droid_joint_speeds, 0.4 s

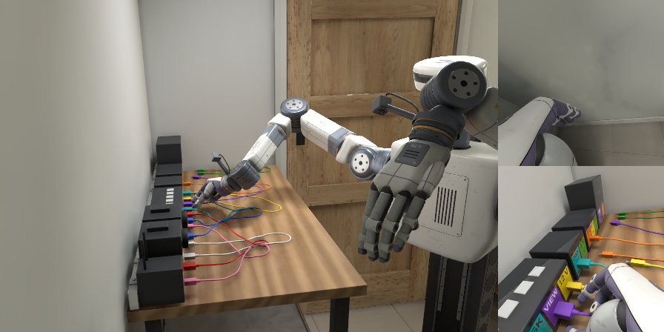R joints 13 110 -35 117 -141 78 -4, 424 -654 38, 65 -38 -66, -51 -86 0, 20, tips 15 23 124, 15 72 125, 6 43 74, -10 40 66, -22 40 59. L joints 112 35 -72 85 77 -98 47, 602 170 277, 0 0 -100, -100 0 0, 96, tips 15 12 123, 21 -106 124, 4 -106 125, -13 -107 122, -28 -104 102. Torso joints 540. Base. Camera 1104 463 551, -61 -74 -29, -77 64 -2

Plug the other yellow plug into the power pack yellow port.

[0.09, 0.15, -0.10, 0.13, 0.07, -0.02, 0.06, 0.80, 0.000, 0.000, 0.000, 0.000, 0.000, 0.000, 0.000, 0.000, 0.000, 0.000, 0.000, 0.000, 0.003, -0.003, 0.004, 0.00, 0.00, 0.00, 0.00, 0.00, 0.00, 0.00, 0.00, 0.000, 0.000, 0.000, 0.000, 0.000, 0.000, 0.000, 0.000, 0.000, 0.000, 0.000, 0.000, 0.000, 0.000, 0.000, 0.000, 0.000, 0.000, -0.002]
